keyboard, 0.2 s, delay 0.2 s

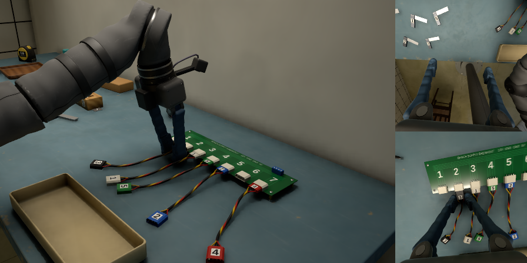R -48 336 668, 15 98 13, 66 0 -75, 19. L -406 105 708, 0 100 0, 56 0 -83, 124. Camera 359, 0 40 91, 100 0 0

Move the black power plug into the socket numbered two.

R> d1 w2 x19
